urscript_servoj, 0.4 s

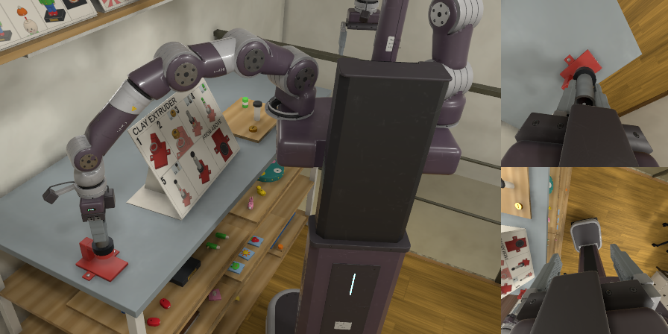R joints -30 8 6 112 0 55 30, 347 -23 391, 0 0 -100, 0 -100 0, 94. L joints 123 63 16 53 0 47 162, -228 637 127, 0 1 -100, -97 -26 0, 33. Torso joints 816. Base. Camera -1042 259 909, 82 2 -57, 5 -100 3
servoj([-0.5166, 0.1342, 0.0981, 1.9586, 0.0007, 0.9513, 0.5161]) # right
rq_move(0) # right
servoj([2.1426, 1.1063, 0.2714, 0.9262, 0.0014, 0.8288, 2.8287]) # left
rq_move(166) # left
set_torso([0.816])
set_base([0.000, 0.000, 0.0000])

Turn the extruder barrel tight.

servoj([2.1425, 1.1029, 0.2745, 0.9292, 0.0046, 0.8274, 2.4426]) # left
rq_move(194) # left
set_base([0.000, 0.000, -0.0002])
